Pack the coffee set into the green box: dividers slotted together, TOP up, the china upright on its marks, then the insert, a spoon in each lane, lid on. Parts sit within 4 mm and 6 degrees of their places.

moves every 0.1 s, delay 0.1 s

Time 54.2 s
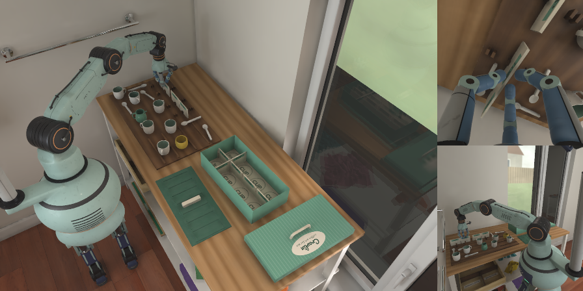C547 R432797642504600502415504447015t500485647i514508647m486508647e391713566

Rt500506500i495497500m505497500
Rt500501500i495497500m505497500
Rt500500499i494496499m501499499
Rt500505498i496497498m503497498
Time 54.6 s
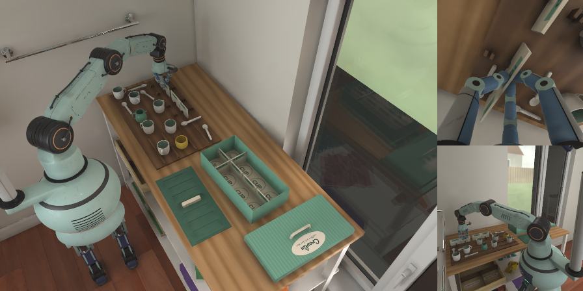C547 R432798641504600503415504447006t500489648i510506648m490506648e391713566

Rt500510496i493495495m507495496
Rt500513494i489493492m512493493
Rt500513494i488491491m513492492
Rt500512494
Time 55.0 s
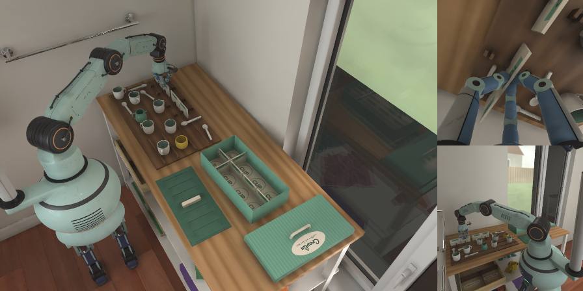C547 R432798642504600503415504447002t500490647i506506647m493506646e391713566

Rm510492493
hold
R500498500
R500492500
R500484500
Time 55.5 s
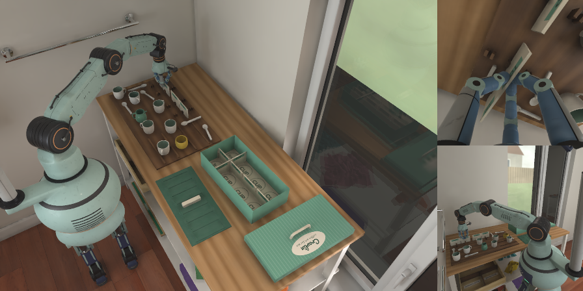C547 R432798642504600503415504447001t500491647i506506646m494506646e391713566

R500478500
R500476500
R500484500i490490493m510491493
R500495500i489491492m510492493
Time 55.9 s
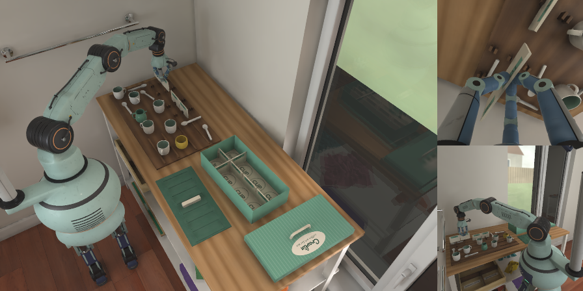C547 R432788642504600503415505447001t500491647i506506646m494506646e390709565

hold
hold
R501486497500501500500
R505473491500503500500
R514471475500509500500
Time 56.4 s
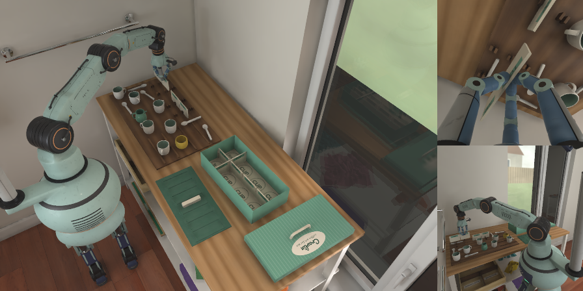C547 R432786641504600502415504448001t500491647i506506646m494506646e390707564

R523478459500515500500
R530486449500519500500
R532494445500520500500
R531497445500519500500
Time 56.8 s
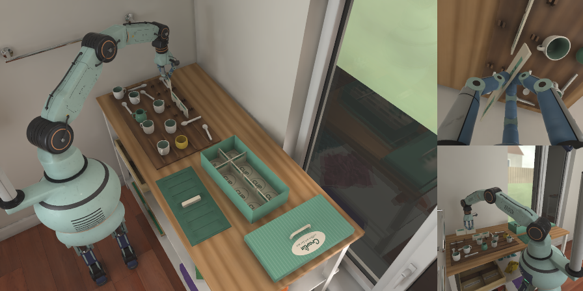C547 R442776625504600503406505466001t500491647i506506646m494506646e392689555

R531497445499520500500
R531497444499520500500
R532498444500520500500
R532498445500520500500
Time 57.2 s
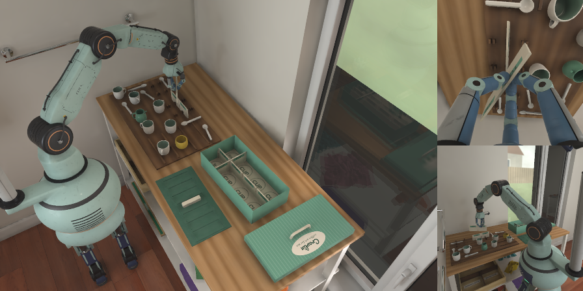C547 R455775601504600502400505495001t500491647i506506646m494506646e396678543

R531498446499520500500
R532498445499521499500
R532497446500520499500
R531497446500520500500
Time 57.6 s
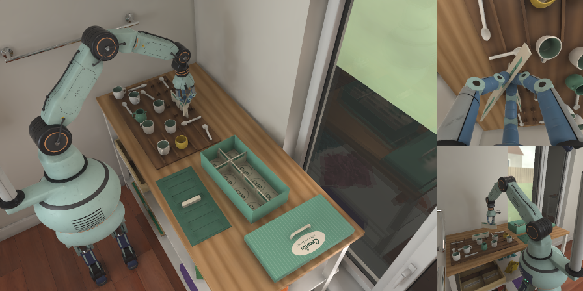C547 R469775576505600501404505527001t500491647i506506646m494506646e402672532

R531498445499520500500
R532498445499520499500
R532498445499520499500
R531498446500519500500
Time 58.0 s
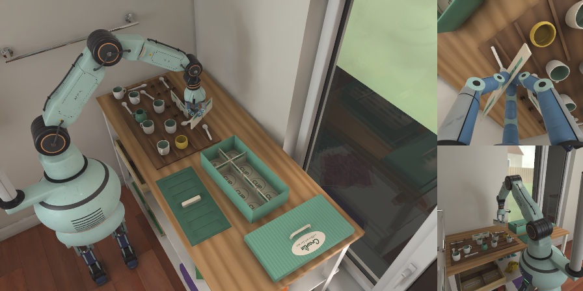C547 R483773552505600499416505555001t500491647i506506646m494506646e409671522

R531498446500519500500
R531498445499520499500
R531498446499520499500
R532498446499520499500
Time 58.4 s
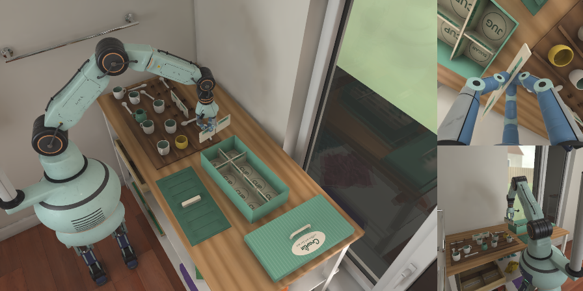C547 R496773528505600498436505577001t500491647i506506646m494506646e417672511

R530499449500519499500
R522506461500515500500
R514512475499509500500
R507509488499504499500
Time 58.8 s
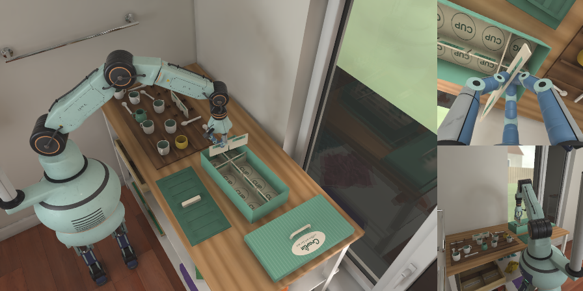C547 R508773506504600497460504591001t500491647i506506646m494506646e425678500

hold
hold
R500500501
B499500500
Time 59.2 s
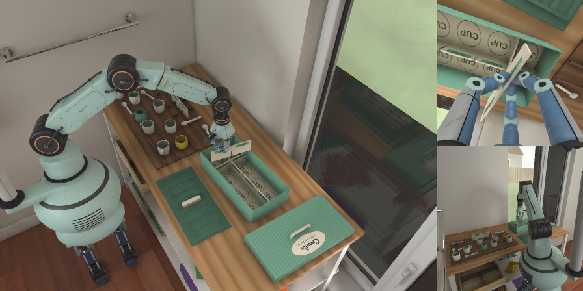C547 R510775503505600496463505593001t500491647i506506646m494506646e427680499

B492500500
B479499501
B464499502
B452499502
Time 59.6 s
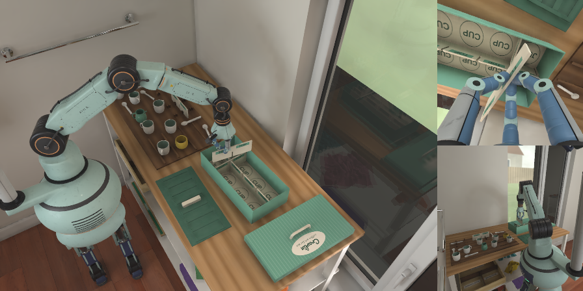C547 R512775501505600496463506593001t500491647i506506646m494506646e429680496

B444498502
B442498502
B445498502
B450498502
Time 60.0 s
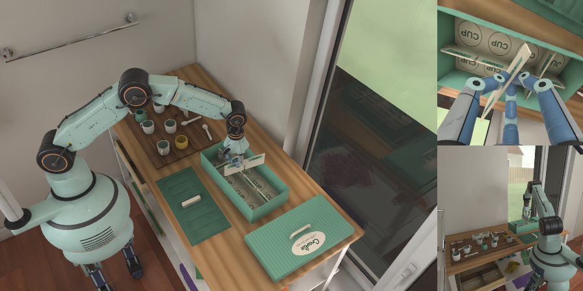C547 R525775481505600496462506592001t500491647i506506646m494506646e442680477

B460499502
B474499501
B489500500
hold
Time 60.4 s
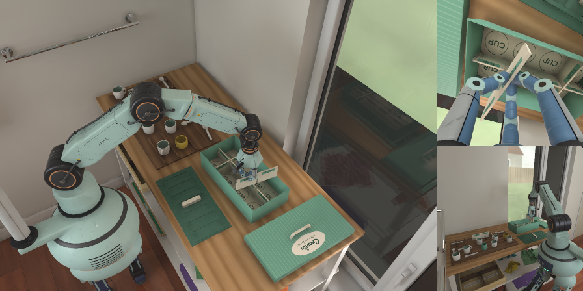C547 R535776466505600497462505592001t500491647i506506646m494506646e452680462

hold
hold
hold
hold
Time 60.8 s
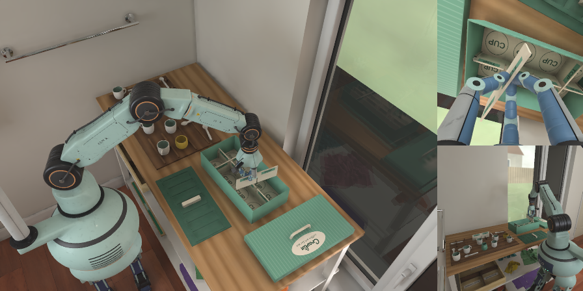C547 R534775467505600496462506592001t500491647i506506646m494506646e451680462

hold
hold
R500505502499500500500
R500510503498500500500
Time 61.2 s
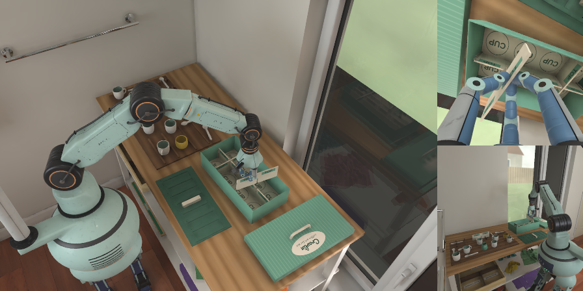C547 R535775467505600496462506592001t500491647i506506646m494506646e452680462

R501512502499498500500
R501511499500495500500
R501509497500491499500
R501508497500488499500
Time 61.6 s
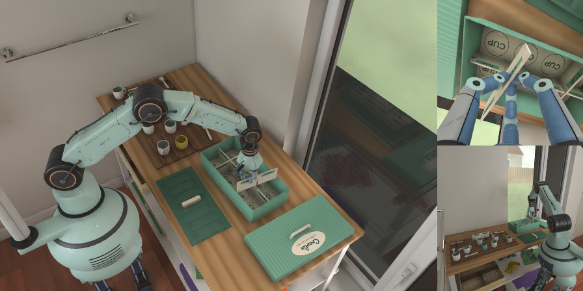C547 R535780467505600495458507591001t500491647i506506646m494506646e453682463

R501509497500489500500
R501510497500491500500
R501512498
R500514499
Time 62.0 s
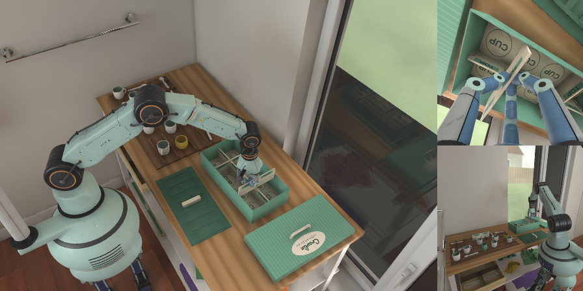C547 R536784466507600496444507583001t500491647i506506646m494506646e454683462

R500517500
R500519500
R500520500
R500519501
